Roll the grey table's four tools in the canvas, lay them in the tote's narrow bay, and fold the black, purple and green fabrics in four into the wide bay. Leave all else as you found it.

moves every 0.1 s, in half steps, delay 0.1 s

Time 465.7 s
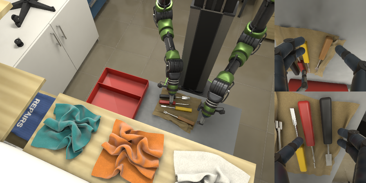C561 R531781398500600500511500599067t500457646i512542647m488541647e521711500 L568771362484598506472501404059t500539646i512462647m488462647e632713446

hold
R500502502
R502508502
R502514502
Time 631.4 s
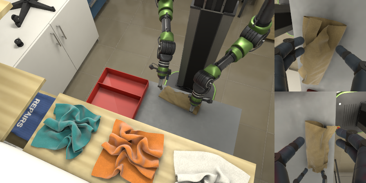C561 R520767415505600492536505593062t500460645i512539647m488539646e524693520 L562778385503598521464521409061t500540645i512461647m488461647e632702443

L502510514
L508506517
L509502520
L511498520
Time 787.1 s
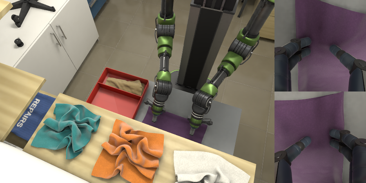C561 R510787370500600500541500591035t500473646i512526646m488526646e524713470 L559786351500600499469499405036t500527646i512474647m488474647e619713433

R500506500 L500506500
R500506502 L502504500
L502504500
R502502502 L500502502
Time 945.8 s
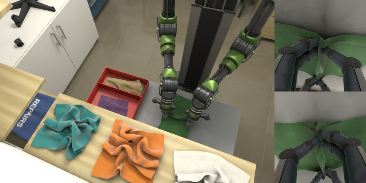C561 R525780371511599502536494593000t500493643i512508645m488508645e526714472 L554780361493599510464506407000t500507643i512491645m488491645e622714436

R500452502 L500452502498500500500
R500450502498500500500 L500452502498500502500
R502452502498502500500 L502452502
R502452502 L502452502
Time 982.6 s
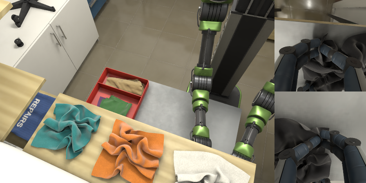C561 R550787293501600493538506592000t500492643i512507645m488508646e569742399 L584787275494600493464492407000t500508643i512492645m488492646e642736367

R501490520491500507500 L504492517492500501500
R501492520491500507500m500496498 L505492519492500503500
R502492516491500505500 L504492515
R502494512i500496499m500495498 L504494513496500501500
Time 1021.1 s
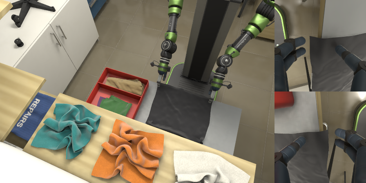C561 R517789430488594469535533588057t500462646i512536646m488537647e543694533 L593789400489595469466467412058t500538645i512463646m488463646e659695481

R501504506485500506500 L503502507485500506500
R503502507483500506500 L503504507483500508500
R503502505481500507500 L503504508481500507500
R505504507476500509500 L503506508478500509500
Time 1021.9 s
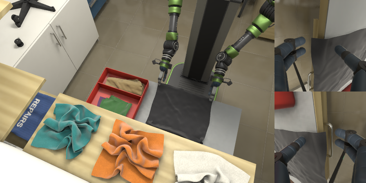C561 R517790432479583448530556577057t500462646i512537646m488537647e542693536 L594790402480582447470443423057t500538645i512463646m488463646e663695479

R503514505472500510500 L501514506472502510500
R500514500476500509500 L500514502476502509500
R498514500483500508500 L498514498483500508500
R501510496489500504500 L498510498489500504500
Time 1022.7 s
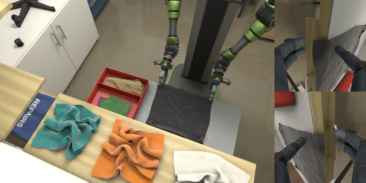C561 R518793432474569433525572564057t500462646i512537646m488537647e539696528 L593794402474569433475428436057t500538645i512463646m488463646e657697473

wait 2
R500500500
R500502500 L500502498
hold
L500500500
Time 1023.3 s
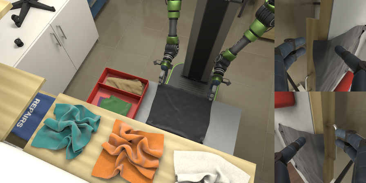C561 R518793432474569433525572565057t500462646i512537646m488537647e539696528 L594794402474569433475428435057t500538645i512463646m488463646e657697473

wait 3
R501500496 L501500496
R501498490 L497500492
R501498482 L496498485
R499498480 L495498481
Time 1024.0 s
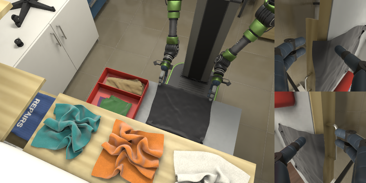C561 R518794431474569433525572565057t500462646i512537646m488537647e539696527 L593794402474569433475428436057t500538645i512463646m488463646e656697473

R497498477 L495496479
R495496479 L493496479
R495496481 L492496483
R496496487 L494496487
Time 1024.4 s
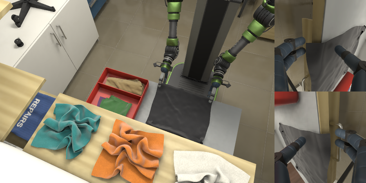C561 R517793427474569433525572565057t500462646i512537646m488537647e539696525 L592793398474569433475428435057t500538645i512463646m488463646e654697473

R499494494502500498500t500505499i500497500m500497500 L497494493502500500500t500495500i500503500m500503500
R500492500t500503500 L500492500504500499500t500497500
R502490502504500499500t500503500 L502490502504500499500t500497500
R501490504504500499500t500508499i500493499m500493499 L501490504504500499500t500492498i500507499m500507499
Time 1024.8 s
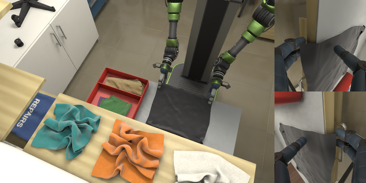C561 R517792425474570433526571565053t500465645i512535646m488535647e539696525 L592793396474570434475429435053t500535645i512465646m488465646e654697473

R501490504506500499500t500513497i500489498m500489498 L501490504504500499500t500499500i500501500m500501500
R501490504507500497500t500513497i500489498m500489498 L503490505507500497500t500494499i500504499m500504499
R502488502t500498501i500501501m500501501 L501490504t500498501i500502501m500502501
R502488502504500499500t500500501i500499501m500499501 L501490504506500499500t500498500i500502500m500502500
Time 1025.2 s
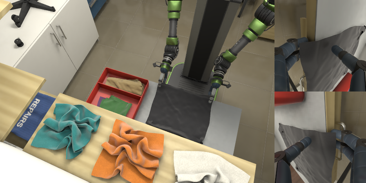C561 R517791426475573436526569568034t500476643i512527645m488527645e540696528 L592791397475572436474431432046t500531645i512469646m488469646e656697475

R502490502504500499500t500501501i500498501m500498501 L501490504506500499500t500494499i500506500m500506500
R501490504506500499500t500505499m500495499 L501490504t500496500i500505500m500505500
R501490504505500497500t500505499i500495499m500495499 L502490502505500497500
R501490504505500497500t500501501i500496500m500496500 L501490504505500497500t500497501i500504500m500504500
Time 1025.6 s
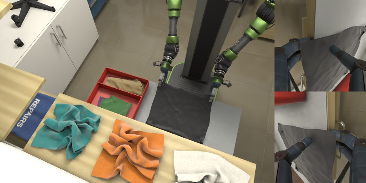C561 R517789426476575438527566570031t500477644i512525646m488525646e540695531 L592789398476575438473434430035t500526644i512473646m488473646e659696477

R501492504504500499500m500497501 L501490504506500499500t500497500i500504500m500504500
R501494504506500499500t500500501i500499500m500500501 L501494504506500499500t500499500i500501500m500501500
R502494502506500499500t500501501i500499501m500499501 L502496502504500499500t500494498i500505499m500505499
Rt500502500i500499500m500499500 L502496502504500499500t500496500i500504500m500504500
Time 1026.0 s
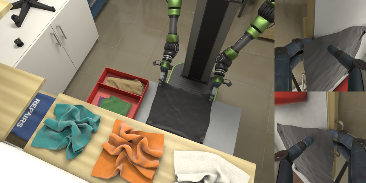C561 R517788427477577440528564572027t500478645i512522646m488522646e540694533 L592788398477577441472437428029t500523645i512477646m488477646e661695479

R500496502504500499500t500506498i500495499m500494498 L502496502504500499500t500497501
R500498502505500497500t500505500i500495500m500495500 L500496502505500497500t500498502i500503501m500503501
R500496502507500497500 L500496502507500497500t500497501i500504501m500504501
Rt500502501i500497501m500497501 L500496500t500495500i500504500m500504500
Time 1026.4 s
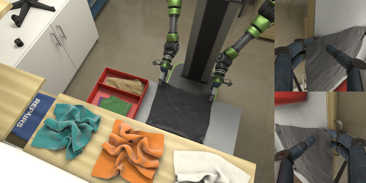C561 R517787427478579443529561574019t500483644i512519646m488518646e541694534 L592787399478579443471439426021t500519645i512481646m488481646e661695479

R502496500506500499500t500503500i500496500m500496500 L502496500506500499500t500494500i500505500m500505500
R502496500t500504500i500495500m500495500 L500496500504500499500t500494500i500506500m500506500
R500496500504498499500t500504500i500495500m500495500 Lt500495500
Rt500504500i500495500m500495500 Lt500494500i500505500m500506500
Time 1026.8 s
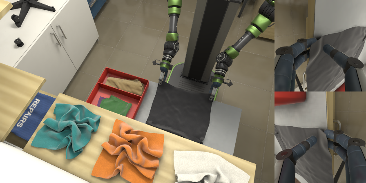C561 R517787428479581446530558576011t500486645i512514646m488514646e541694535 L592787399479581446471442424010t500513646i512486647m488486647e662695480

Rt500504500i500495500m500495500 Lt500494500i500506500m500506500
Rt500504500i500495500m500495500 Lt500494500i500506500m500506500
Rt500504500i500495500m500495500 Lt500494500i500506500m500506500
Rt500504500i500495500m500495500 Lt500494500i500506500m500506500
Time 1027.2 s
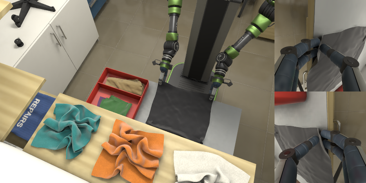C561 R517787428480582446529557577001t500490645i512509647m488509647e541694535 L592787399479582446471442424000t500507646i512492647m488492647e662695480

Rt500504500i500495500m500495500 Lt500495499i500507499m500507499
Rt500504500i500495500m500495500 Lt500492496i500507497m500507497
Rt500505500i500495500m500494500 L500500500502500498500t500486493i500512495m500512495
Ri500497499m500497499 Lt500483492i500513494m500513494
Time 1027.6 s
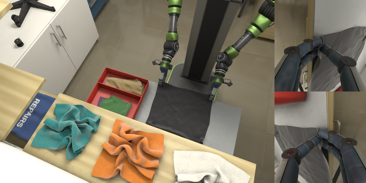C561 R517787428480582446529557577000t500493646i512505647m488505648e541694535 L592787399479582446471442424000t500506647i512494648m488494648e662695480

R500500498502502498500t500509496i500492496m500492496 L500500500504500499500t500485493i500512495
R500500498504502499500t500514493i500488494m500487494 L500500498504500499500i500511495m500511495
R500500498504500499500t500515492i500487494 L500500498504500499500t500487494
R500500500504500499500t500513494i500488495 Li500510495
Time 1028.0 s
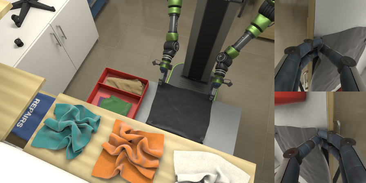C561 R517787427480583447530556577000t500494646i512504648m488505648e541694535 L592787398480583448470444423000t500504647i512495648m488495648e662695480

Rt500512494i500489495
R500498500m500488495
Rm500489495 Lm500510495
Ri500490496 Lt500488494
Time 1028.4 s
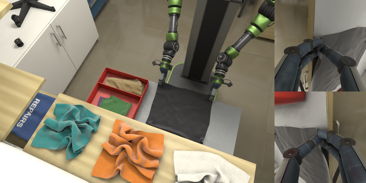C561 R517787427480584449530555578000t500494646i512504647m488504648e541694535 L592787398480584449470445422000t500504647i512495648m488495648e661695481

Rt500511495
hold
Li500510496
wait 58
R497490493502502498500 L497490493504498501500
R494480487503504496500 L496480487506496501500
R491466478505506495500 L491466478508494501500
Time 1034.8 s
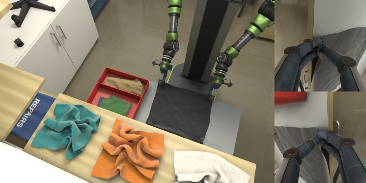C561 R517786427480584450531554578000t500494646i512504648m488504648e541694535 L592786398481584450470446421000t500504646i512495648m488495648e661695481

R490456472507506493500 L490456472510492499500
R490450470509506493500 L488450470512492500500
R493448469509506493500 L488448470512494500500
R492448471509506493500 L490448472512494500500
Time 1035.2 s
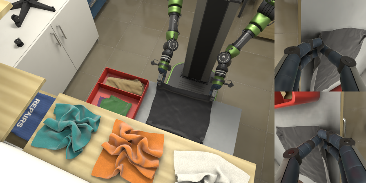C561 R515778422482587454536549579000t500494646i512504648m488504648e542694534 L590779393483587454474451417000t500504646i512495648m488495648e661695482

R492448471509506493500 L490446472510494499500m500510496
R492448473511506494500 L490446472510494498500
R492446473511506494500 L492446473510496498500
R494446475511504494500 L492446475512496498500
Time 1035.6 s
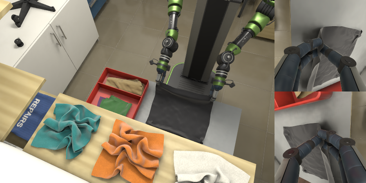C561 R513769417484590460542543580000t500494646i512504648m488504648e542694533 L588769388485590460477457413000t500504646i512495648m488495648e659695482

R495444477511504494500 L493444477512496498500
R499444482511502494500 L495442481510496498500
R498442484511502496500 L496442483510496498500
R500440488509502495500 L498440488510498498500
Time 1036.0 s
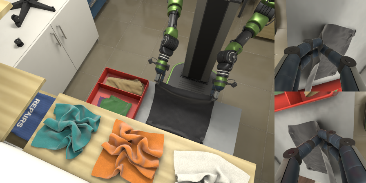C561 R513760413487593466545536582000t500494646i512504648m488504648e542695530 L587760384487593466478464409000t500504646i512495648m488495648e656696481

R499438490509502495500 L498440490510498498500
R501440492509502495500 L499440492508498497500
R499440490511502496500 L501440490509498495500
R499440490511502496500 L499440490511498496500
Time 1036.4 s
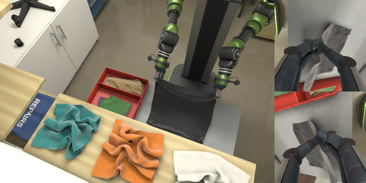C561 R512749411489595472547530583000t500494646i512504648m488504648e542696527 L587749382489595471479470407000t500504646i512495648m488495648e654696480

R499438490508502497500 L499438490510498498500
R499440492508502497500 L499438492508498497500
R501438492508502497500 L501440492508498497500
R503438494509502495500 L501438494508500497500
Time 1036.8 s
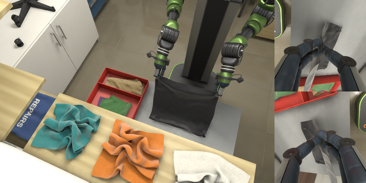C561 R512739409491597477549524584000t500494646i512503648m488504648e541697522 L587739380491597477480476405000t500504647i512495648m488495648e650697477

R502438498508500497500 L502438498508500497500
R504440503507500497500 L504438503508500497500
R503440505507500497500 L505440505507498497500
R505440507507500497500 L505440507507498497500
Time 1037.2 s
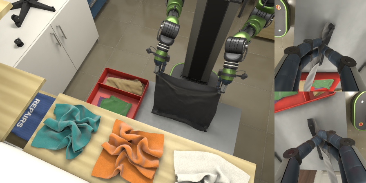C561 R513728408493598482549520585000t500494646i512503648m488504648e540698517 L587728380493598482479481404000t500505647i512495648m488495648e647698473

R505438507507500497500 L505440507507500497500
R505438507506500499500 L505440507507500497500
R505440509506500499500 L505440507506500499500
R505440507507500497500 L505438509506500499500
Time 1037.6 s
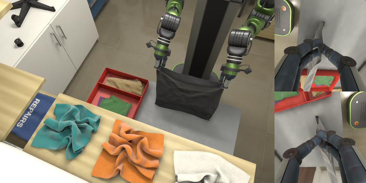C561 R513717409494599485550516585000t500494646i512503648m488504648e539698512 L588717381495599485479485403000t500505647i512495648m488495648e644698469

R507440509507500497500 L507438509507500497500
R507438507507500497500 L507438509507500497500
R507440509507500497500 L505440507507500497500
R505440507507500497500 L505440507507500497500
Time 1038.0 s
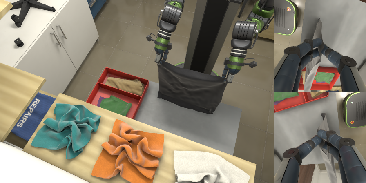C561 R514707411496599489550512586000t500494646i512503648m488504648e538698506 L589707382496599489479488403000t500505647i512495648m488495648e640698464

R505440509506500499500 L505442507507500497500
R505448507506500499500 L505450509
R505460507 L505462507504500499500
R503478505 L503476505
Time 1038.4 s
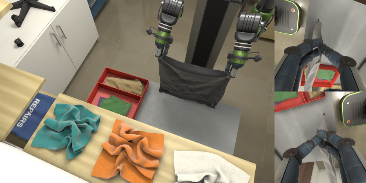C561 R515697412497600492550508586000t500494646i512503648m488504648e537698497 L590697383497600492479492403000t500505647i512495648m488495648e635698458

hold
hold
hold
hold
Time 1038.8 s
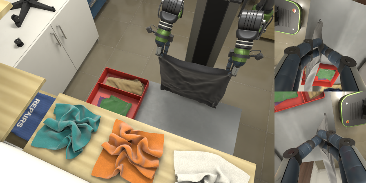C561 R515695412497600493550507586000t500494646i512503648m488504648e536698495 L590695383498600493479493402000t500505647i512495648m488495648e634698456

hold
hold
hold
hold
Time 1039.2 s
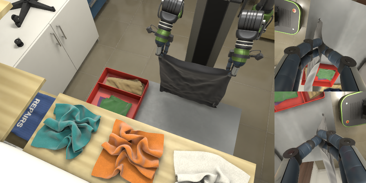C561 R515695412497600493550507586000t500494646i512503648m488504648e536698495 L590695383498600493479493402000t500505647i512495648m488495648e634698456

hold
hold
hold
hold
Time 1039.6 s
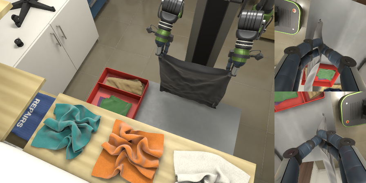C561 R515695412497600493550507586000t500494646i512503648m488504648e536698495 L590695383498600493479493402000t500505647i512495648m488495648e634698456

hold
hold
hold
hold
hold
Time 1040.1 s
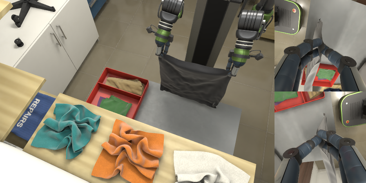C561 R515695412497600493550507586000t500494646i512503648m488504648e536698495 L590695383498600493479493402000t500505647i512495648m488495648e634698456

hold
hold
hold
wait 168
B506500500
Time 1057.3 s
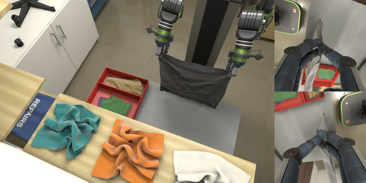C561 R515695412497600493550507586000t500494646i512503648m488504648e536698495 L590695383498600493479493402000t500505647i512495648m488495648e634698456

B518499500
B531498501
B539498501
B543499501
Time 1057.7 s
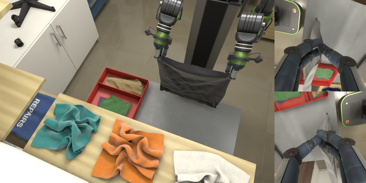C561 R513694405497600492550508586000t500494646i512503648m488504648e533698489 L587694377497600493479492402000t500505647i512495648m488495648e631698450

B540499501
B530499501
R506494513500500500500 B516499501
hold
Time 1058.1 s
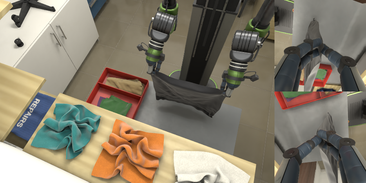C561 R505696387498600494550507587000t500494646i512503648m488504648e527698473 L580696359498600494480494402000t500505647i512495648m488495648e625698435

hold
R503496508
hold
hold
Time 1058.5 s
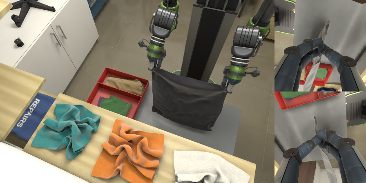C561 R507694391497600493549508587000t500494646i512503648m488504648e527698473 L581694363497600493480492402000t500505647i512495648m488495648e625698434

hold
hold
hold
hold
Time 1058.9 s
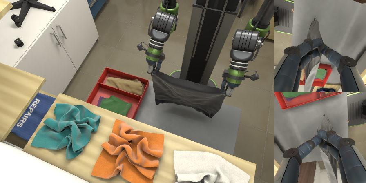C561 R506695388498600494549507587000t500494646i512503648m488504648e526698472 L580696360498600494480493402000t500505647i512495648m488495648e624698433

hold
hold
hold
hold
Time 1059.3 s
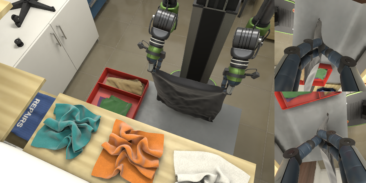C561 R506695390498600493549507587000t500494646i512503648m488504648e526698472 L581695361498600493480493402000t500505647i512495648m488495648e624698434

hold
R501498504
hold
hold
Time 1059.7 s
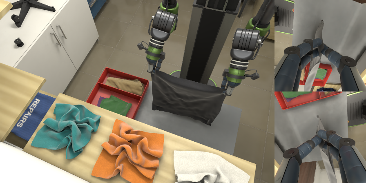C561 R506695389498600493549507587000t500494646i512503648m488504648e526698472 L581695361498600493480493402000t500505647i512495648m488495648e624698434

hold
R507504505 L505506505
R513508510502500500500 L511512510
R522516517 L518522517502500500500
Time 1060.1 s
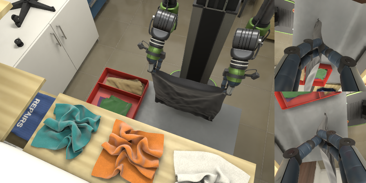C561 R506695390498600493550507587000t500494646i512503648m488504648e526698472 L581696361498600493480493402000t500505647i512495648m488495648e624698434

R525522520502502498500 L521528519
R518530513 L518536515
R508534499500502500500 L513540506
R498536486496500501500 L503540492498500500500
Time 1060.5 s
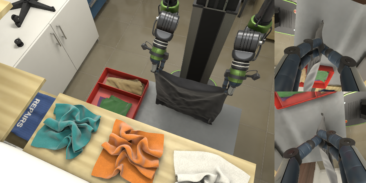C561 R510700392498600495550506586000t500494646i512503648m488504648e527698477 L584701363498600494480494402000t500505647i512495648m488495648e629698439

R494534475494500501500 L497538481
R488530470493500503500 L490534474494500501500
R488526470493500503500 L488530470493500503500
R488524470492500503500 L488526470492500503500
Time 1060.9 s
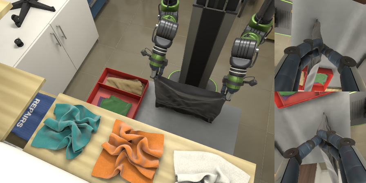C561 R508706387497600492550509586000t500494646i512503648m488504648e528698479 L583708360497600492480492402000t500505647i512495648m488495648e630698442

R488524470492500503500 L489524468492500503500
R488526470492500503500 L489526468492500503500
R488528470492500503500 L489526468492500503500
R490530470 L489528468493500503500
